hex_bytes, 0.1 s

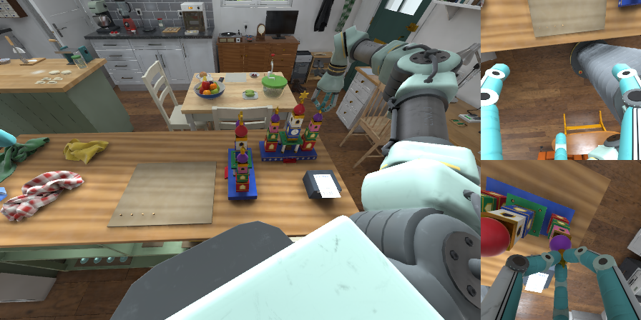R 359 387 636, 6 100 5, 99 -6 -13, 7, tips 0 -9 144, 11 6 145, -12 7 144. L -385 139 120, 0 100 0, 90 0 44, 142, tips 0 82 147, 71 -41 147, -71 -41 147. Base. Head -26 49. Camera 671, 0 76 65, 100 0 0

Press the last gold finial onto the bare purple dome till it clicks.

7FF7F0818800800800A9C8008008008008008008008008008007F8802800800800000800800800800800800800800800800800800800800
